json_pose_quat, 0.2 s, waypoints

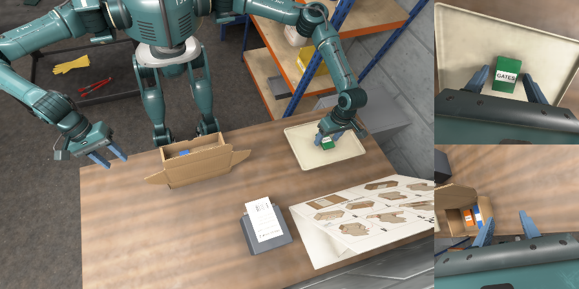R 512 -243 996, 38 33 -87, 0 -94 -35, 50. L 570 487 870, 15 0 -99, 0 -100 0, 69. Base. Camera 841 -37 1623, -43 14 -89, 27 96 2
{"right": {"position": [0.512, -0.243, 0.996], "rotation": [0.175, -0.966, 0.033, -0.188], "gripper": 0.050}, "left": {"position": [0.570, 0.487, 0.870], "rotation": [0.000, 0.997, 0.000, 0.073], "gripper": 0.069}, "base": [0.000, 0.000, 0.000]}

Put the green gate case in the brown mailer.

{"left": {"position": [0.571, 0.487, 0.867], "rotation": [0.000, 0.997, 0.000, 0.074]}}
